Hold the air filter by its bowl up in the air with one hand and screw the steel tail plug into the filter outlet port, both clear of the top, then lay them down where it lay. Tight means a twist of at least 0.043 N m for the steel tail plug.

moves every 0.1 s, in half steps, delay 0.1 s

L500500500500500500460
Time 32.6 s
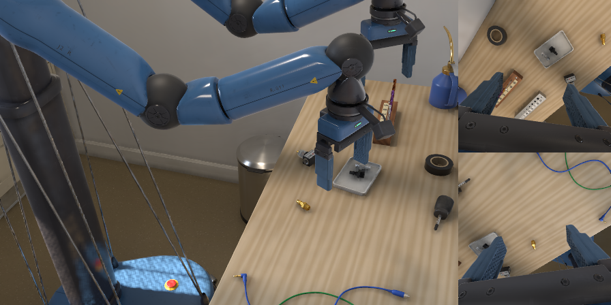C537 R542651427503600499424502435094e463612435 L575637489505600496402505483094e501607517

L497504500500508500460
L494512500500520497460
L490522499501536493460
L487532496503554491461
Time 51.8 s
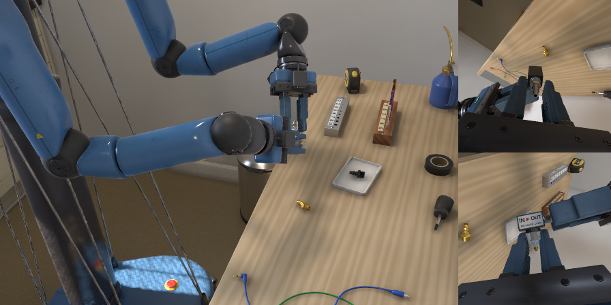C537 R528662468562554556509423563020e412640440 L525660477496573431594526522027e453639537

L500500500507432562500
R500498500499500499500 L499500501505432564500
R500498500499500499500 L499500499504432562500
L499500499504432562500
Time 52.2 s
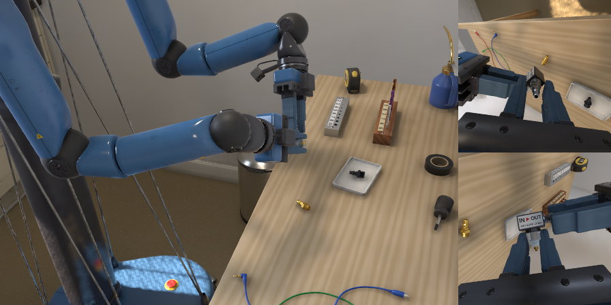C537 R528662468563555555508425566020e412640441 L525660477496575433549559564027e454639537

L500500500504432562500
L500500500502432561500
L500500500502432561500
L499500501504432562500
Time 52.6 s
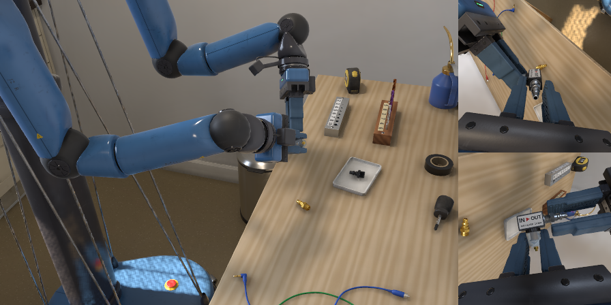C537 R528662468563555554508426567020e412640441 L525660477496574433481565574027e454639537

L499498501504432562500
L500498500504432562500
L500500500504432559500
L500500500505432561500
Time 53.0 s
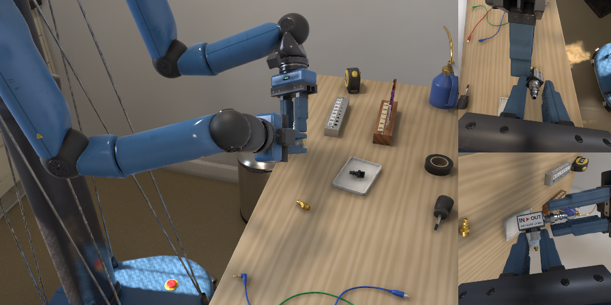C537 R528662468563555554508426567020e412640441 L525660477495574433422539549027e454639537

L499500499504432562500
L500498500502432561500
L499500501504432559500
L499500501504434559500
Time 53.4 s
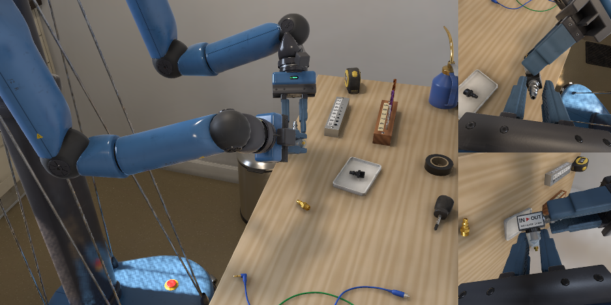C537 R528662468563555554508426567020e412640441 L525660477495574433400495502027e454639537

L499500499504436557500
L500498500504442551500
L500498500503454542500
L500498500502472524500
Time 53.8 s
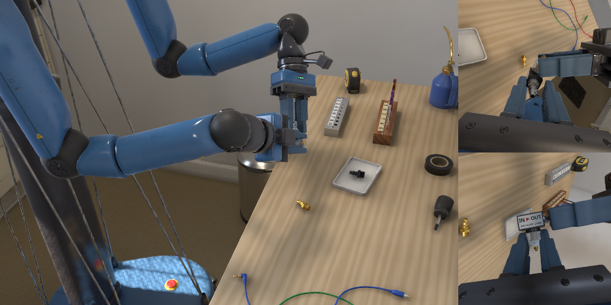C537 R528662468563555554508426567020e412640441 L525660477496574433421457456027e454639537

L500500500500490508500
hold
hold
L500498500499502501496
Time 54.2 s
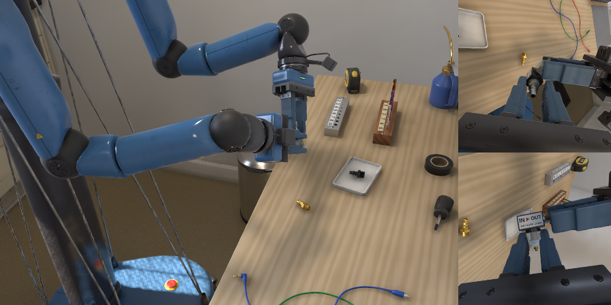C537 R528662468563555554508426567020e412640441 L525660477496574433433448447027e454639537

L501498501497504503482
hold
hold
hold
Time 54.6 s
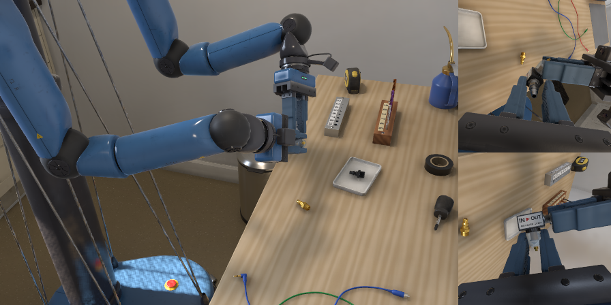C537 R528662468563555554508426567020e412640441 L526660477493573432433447449025e455639537

hold
hold
L500500500500506494500
L500500500498534470500
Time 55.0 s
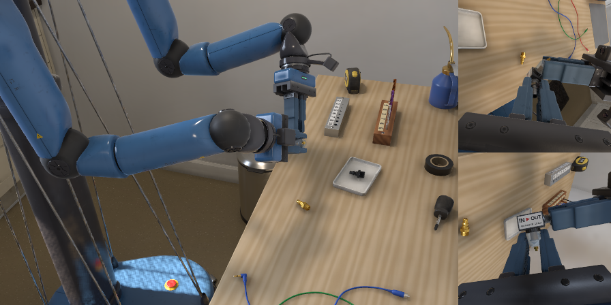C537 R528662468564555554508426566020e412640441 L526660477493573432432447449013e455639537

L500500500496562443500
L500500500495576431500
L500498500492578428500
L500498500492578428500
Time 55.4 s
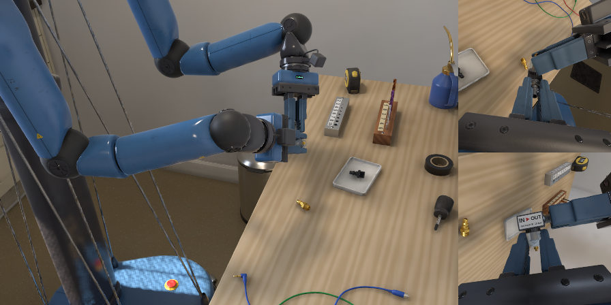C537 R528662468564555554508426566020e412640441 L526660477493574433402483491013e455639536

L500500500493578429500
L500500500493578429500
L500500500492578428500
L500498500492578428500
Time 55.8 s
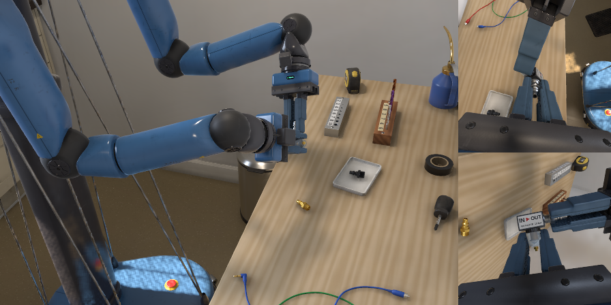C537 R528662468564555554508426567020e412640441 L526660477493574433419535547013e455639537

L500498500493580429500
L500498500495578428500
L500500500492578428500
L500500500492580428500
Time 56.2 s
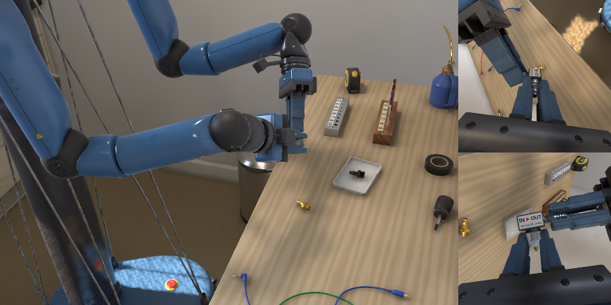C537 R528662468564555554508426567020e412640441 L526660477493574433487566574013e455639537

L501498499492578428500
L500498500493578429500
R497500500500498500500 L499498499492578428500
L499500499492578428500
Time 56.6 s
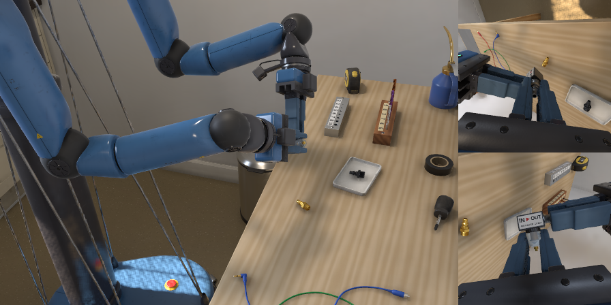C537 R528662468564555554508426567020e412640441 L526660477493574433563556555013e456639536

L500498500492578428500
L500498500493578429500
L500498500492578428500
R500500500 L501498499492578428500
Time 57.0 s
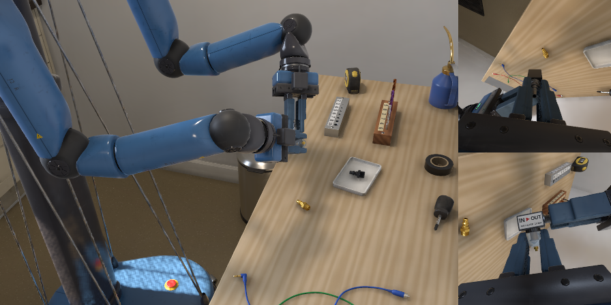C537 R528662468563555554507426567020e412640441 L525660477493574433599511502013e455639537

L501498499492578428500
L500498500493578427500
L500500500493578427500
L500500500493578429500
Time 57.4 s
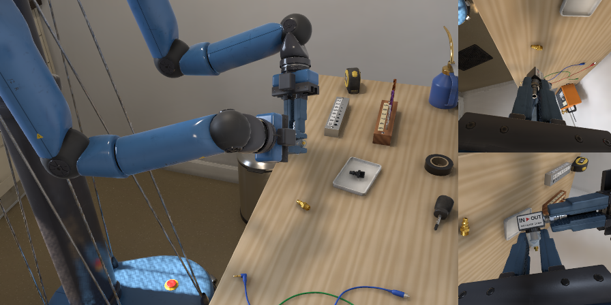C537 R528662468563555554507426567020e412640441 L526660477494574433574459447013e455639537

L500498500493578429500
L500498500492578428500
L500498500492576431500
L500498500495558448500
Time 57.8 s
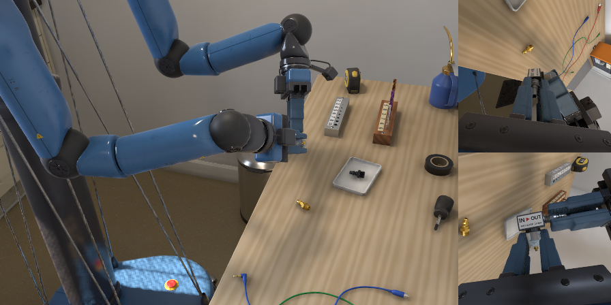C537 R528662468563555554507426567020e412640441 L526661477493574433503433426013e455639536

L500498500497536469510
L500498500497516486500
L500500500499504496500
hold
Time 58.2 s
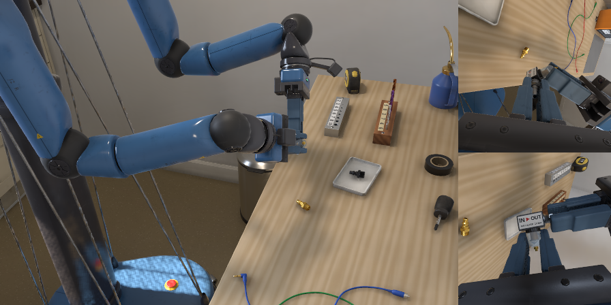C537 R528662468563555554507426567020e412640441 L526660477493574433472434430013e456639536

hold
hold
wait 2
L497500500503468528500
L497498500506434556500
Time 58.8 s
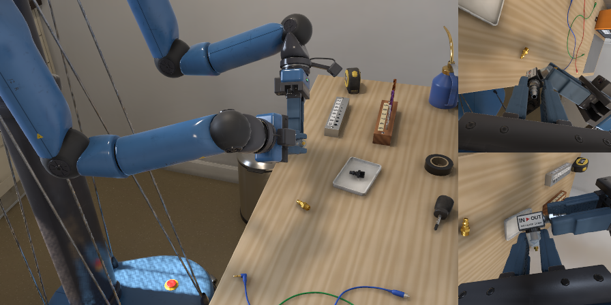C537 R528662468563555554507426567020e412640441 L526661477493574433476434429023e456639536

L497498500505424566500
L499500499505424566500
L500500500505422566500
L497500500504422568500
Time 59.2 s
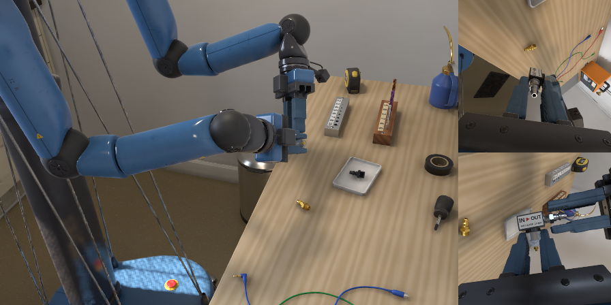C537 R528662468563555554507426567020e412640441 L525660477495574433550444434023e455639537

L497500500504424568500
L500500500505424569500
L500498500505424569500
L500498500504424568500
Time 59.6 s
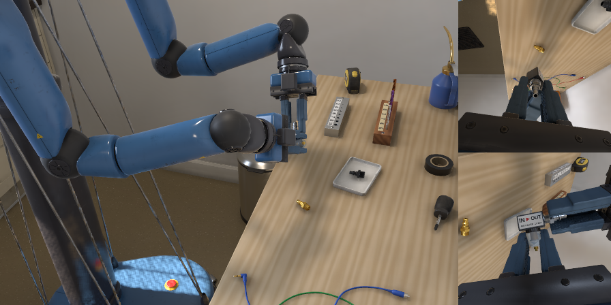C537 R528662468563555554507426567020e412640441 L525661477496574433597486478023e454639537

L500500500504424568500
L500500500502424569500
L500500500502424569500
L499500501505426569500
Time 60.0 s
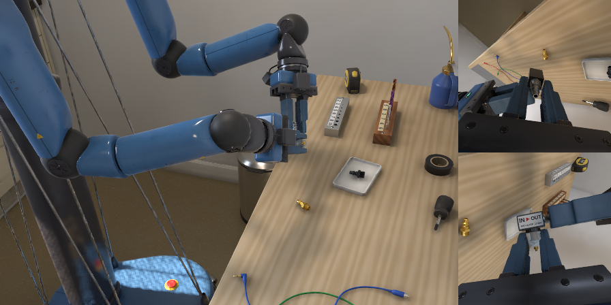C537 R528662468563555554507426567020e412640441 L525660477496574433587536535023e454639537

L499500501505426569500
L500498500504424568500
L499498499504424568500
L499500499502424569500
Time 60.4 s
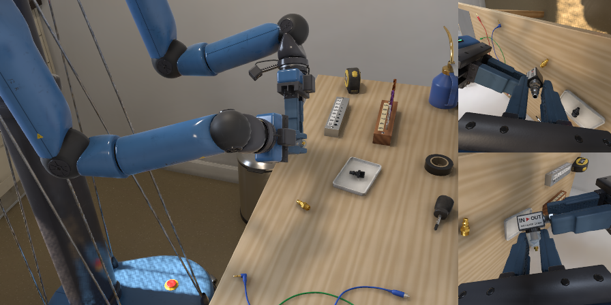C537 R528662468563555554507426567020e412640441 L525660477496574433527565571023e454639537

L500500500502424569500
L500500500505424569500
L500498500505424569500
L500498500504424568500
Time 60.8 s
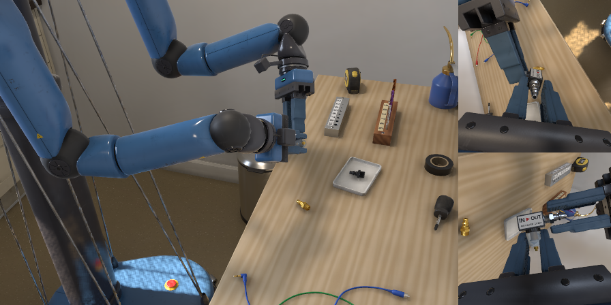C537 R528662468563555554507426567020e412640441 L525661477496574433451557566023e454639537

L499500501504424568500
L499500501504424568500
L500500500504424568500
L500500500502428566500
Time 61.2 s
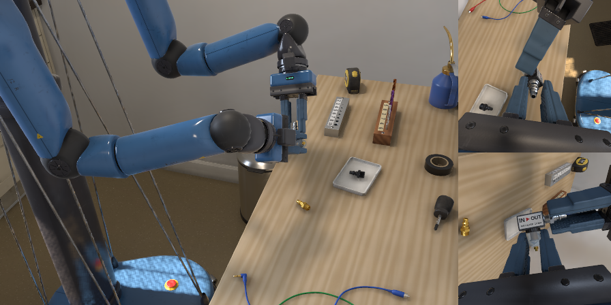C537 R528662468563555554507426567020e412640441 L525661477496574433404515523023e454639537

L500498500502444552500
L500498500502464533500
L500500500502482516500
hold
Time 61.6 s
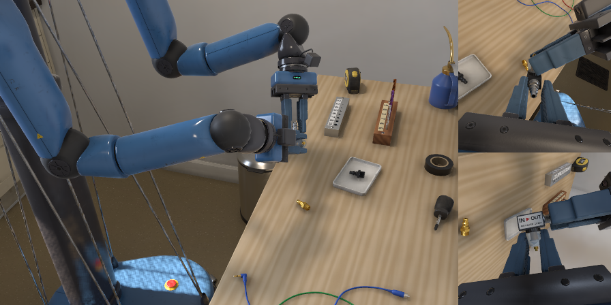C537 R528662468563555554507426567020e412640441 L525660477496574433403482486023e454639537

hold
L499498499500500500486
hold
hold
hold
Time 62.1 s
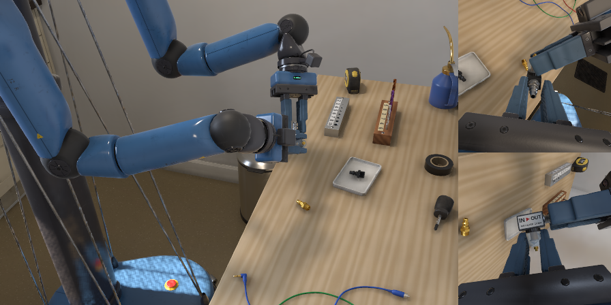C537 R528662468563555554507426567020e412640441 L525660477496574433403481485023e454639537

hold
L499500501
L499500501500506494500
L499500501498532470500
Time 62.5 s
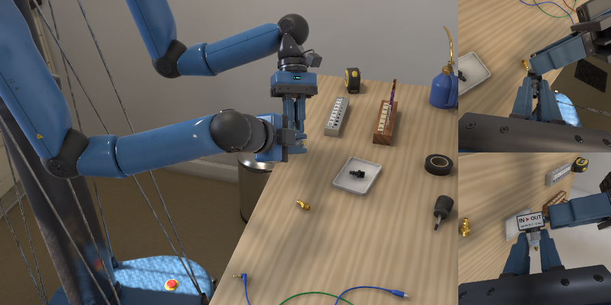C537 R528662468563555555507426567020e412640441 L525660477496574433403481485013e454639537

L500500500496560446500
L500500500496574435500
L500500500496576432500
L500500500495576431500
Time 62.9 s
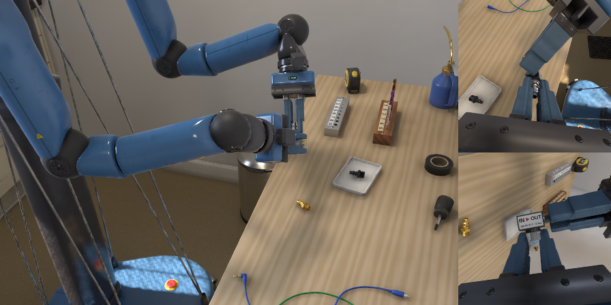C537 R528662468563555554507426567020e412640441 L525661477495574433404515523013e454639537

L499500501495576431500
L499500501498576431500
L500498500498576431500
L500498500496576432500
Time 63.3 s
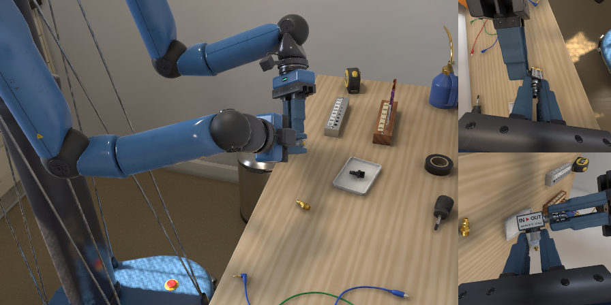C537 R528662468563555554507426567020e412640441 L525661477496574433451557566013e454639537

L500500500495576431500
L500500500495576431500
L500500500496576432500
L500498500496576432500
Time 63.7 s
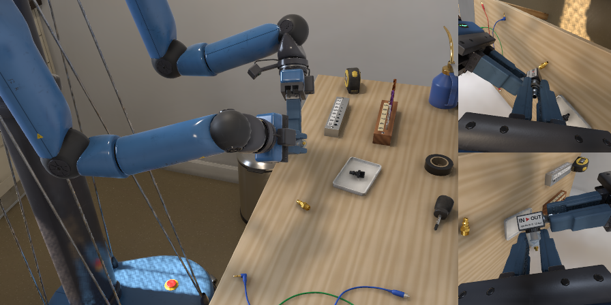C537 R528662468563555554507426567020e412640441 L525661477496574433527565571013e454639537

L499498499495576431500
L499498499495576431500
L499498499495576431500
L500498500496576432500
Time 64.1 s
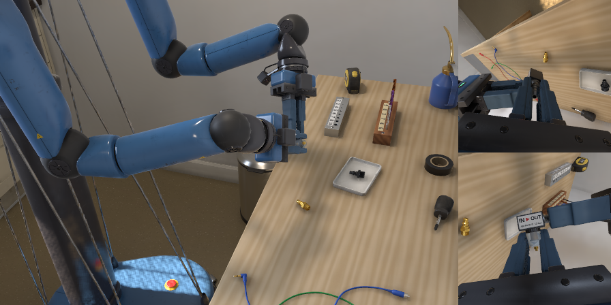C537 R528662468563555554507426567020e412640441 L525661477496574433587536534013e454639537

L500500500496576432500
L499500499495576431500
L499498499495576431500
L499498499496576432500
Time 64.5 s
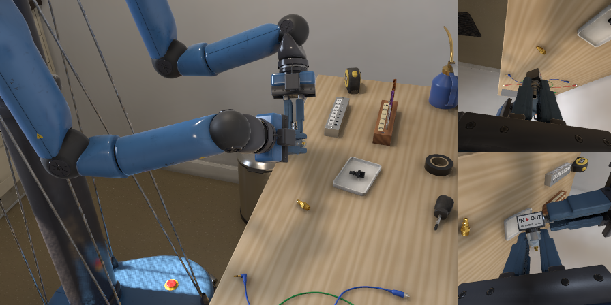C537 R528662468563555555507426567020e412640441 L525661477496574433596485478013e454639537

L499498499496576432500
L499500499495576431500
L499500499495576431500
L499500499496576432500
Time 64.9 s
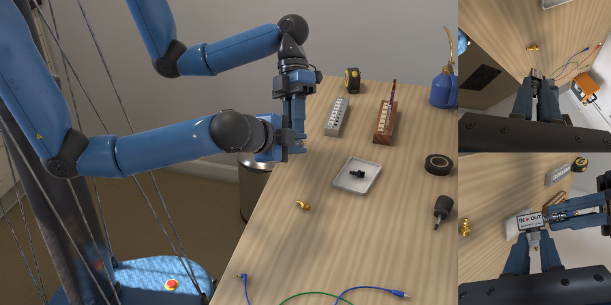C537 R528662468563555555507426567020e412640440 L525661476496574433550443434013e454639537

L499498499496572435500
L497498500496556452500
L497500500497536469510
L500500500498518484500
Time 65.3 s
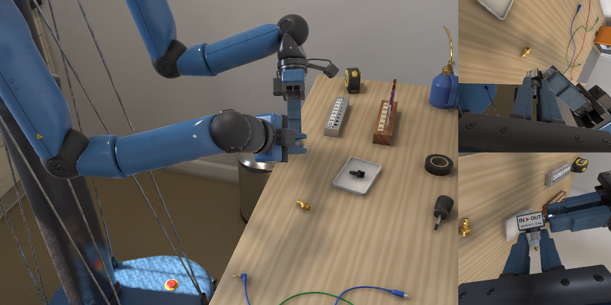C537 R528662468563555555507426567020e412640441 L525661476496574433484433427013e454639537

hold
hold
hold
hold
L499498501503466528500
